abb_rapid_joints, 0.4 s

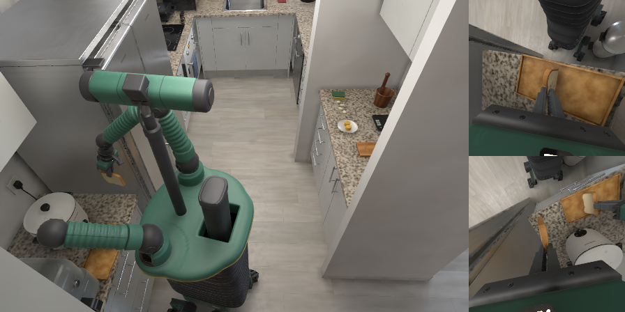R joints 28 8 46 121 -17 38 29, 465 -111 1227, 29 0 -96, 0 100 0, 6. L joints 34 51 36 115 -26 21 25, 461 142 1005, 6 -30 -95, -16 94 -31, 7. Torso joints 831. Base. Camera -437 588 2352, 22 -63 -74, -96 -27 -5
T_ROB_R: MoveAbsJ [28.1,8.3,45.6,121.1,-17.4,37.7,28.8], vmax, fine, tool0;
T_ROB_R: g_MoveTo 5.9;
T_ROB_L: MoveAbsJ [33.8,51.0,35.8,115.3,-26.0,21.0,24.8], vmax, fine, tool0;
T_ROB_L: g_MoveTo 7.3;
Set_torso [831.3];
Set_base [0.0,0.0,0.0];

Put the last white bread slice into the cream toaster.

T_ROB_R: g_MoveTo 7.7;
T_ROB_L: MoveAbsJ [34.5,50.9,35.9,115.5,-26.0,21.2,24.4], vmax, fine, tool0;
T_ROB_L: g_MoveTo 8.5;
Set_base [0.0,-0.1,0.0];
